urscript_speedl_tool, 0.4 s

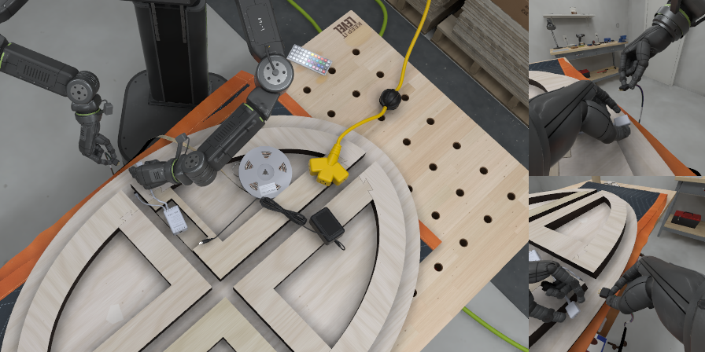R -298 1561 690, 58 79 -20, -57 21 -79, 0, tips 12 30 104, 13 48 105, 5 38 53, -9 36 48, -19 35 43. L -223 1583 680, -40 77 49, 87 16 46, 15, tips 13 -20 104, 13 -59 105, 5 -37 63, -8 -34 56, -18 -33 50. Camera 1643, 6 92 38, 100 -6 0

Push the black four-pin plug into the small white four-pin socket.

speedl(in_tool([0.000, 0.000, 0.000, 0.00, 0.00, 0.00]), a=5) # right
rq_move(254) # right
set_thumb([0.000, 0.000, 0.000]) # right
set_index([0.000, 0.000, 0.000]) # right
set_middle([0.000, 0.000, 0.000]) # right
set_ring([0.000, 0.000, 0.000]) # right
set_little([0.000, 0.000, 0.000]) # right
speedl(in_tool([-0.003, 0.001, 0.007, 0.00, 0.00, 0.00]), a=5) # left
rq_move(206) # left
set_thumb([0.001, -0.003, -0.001]) # left
set_index([0.000, 0.003, 0.000]) # left
set_middle([0.000, 0.000, 0.000]) # left
set_ring([0.000, 0.000, 0.000]) # left
set_little([0.000, 0.000, 0.000]) # left
